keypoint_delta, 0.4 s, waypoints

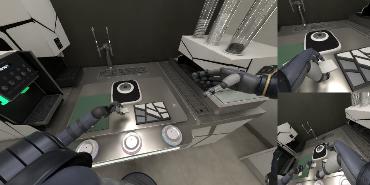R 230 213 274, -87 47 12, 15 2 99, 96, tips 15 -12 123, 21 106 124, 4 106 125, -13 107 122, -28 104 102. L -122 581 416, 55 83 12, 22 0 -97, 27, tips 15 -17 124, 15 -74 125, 6 -45 63, -10 -43 56, -22 -42 51. Camera 1596, 0 69 72, 100 0 0

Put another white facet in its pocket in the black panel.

R500500500 L596518544489499472516499444t501486498i502513497m500500500r500500500l500500500
